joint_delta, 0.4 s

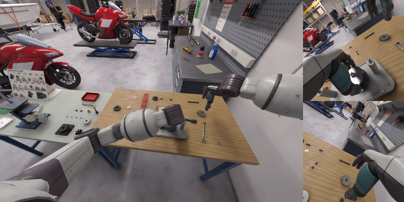R joints 109 63 -108 115 48 -63 76, 693 -304 179, 0 -1 -100, 99 -17 1, 90, tips 21 3 153, 34 113 155, 9 113 154. L joints 55 20 -64 119 12 -102 68, 566 -76 88, 0 0 -100, -100 -1 0, 66, tips 22 -14 153, 34 -100 155, 9 -101 154. Torso joints 531. Base. Camera 157 10 670, 71 9 -70, 12 -99 0

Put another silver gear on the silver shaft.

R500500500500500500500501t500501500i500500500m500500500 L491503496494492513502485t502474497i499512499m500512498 B500500500
